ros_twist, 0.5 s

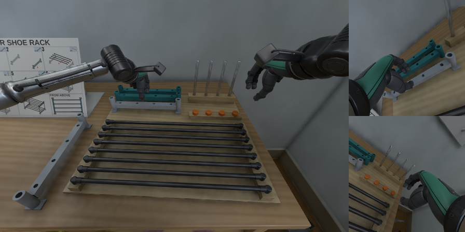R 563 -231 180, 26 0 -97, 97 0 26, 30, tips 15 24 124, 24 69 125, 7 69 125, -10 40 66, -22 39 60. L 684 119 92, 17 -1 -99, -98 5 -17, 30, tips 15 -24 124, 23 -69 125, 6 -70 126, -10 -40 66, -22 -39 59. Base. Head 0 27. Camera 199 -1 401, 75 0 -66, 0 -100 0

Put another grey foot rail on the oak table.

right_twist: {linear: {x: 0.000, y: 0.000, z: 0.000}, angular: {x: 0.00, y: 0.00, z: 0.00}}
right_gripper: {position: 0.030}
right_thumb: {thumb_x: 0.000, thumb_y: 0.000, thumb_z: 0.000}
right_index: {index_x: 0.000, index_y: 0.000, index_z: 0.000}
right_middle: {middle_x: 0.000, middle_y: 0.000, middle_z: 0.000}
right_ring: {ring_x: 0.000, ring_y: 0.000, ring_z: 0.000}
right_little: {little_x: 0.000, little_y: 0.000, little_z: 0.000}
left_twist: {linear: {x: 0.000, y: 0.000, z: -0.006}, angular: {x: 0.00, y: 0.00, z: 0.00}}
left_gripper: {position: 0.030}
left_thumb: {thumb_x: 0.000, thumb_y: 0.000, thumb_z: 0.000}
left_index: {index_x: 0.000, index_y: 0.000, index_z: 0.000}
left_middle: {middle_x: 0.000, middle_y: 0.000, middle_z: 0.000}
left_ring: {ring_x: 0.000, ring_y: 0.000, ring_z: 0.000}
left_little: {little_x: 0.000, little_y: 0.000, little_z: 0.000}
cmd_vel: {linear: {x: 0.000, y: 0.000}, angular: {z: 0.000}}
head: {pan: 0.00, tilt: 0.00}
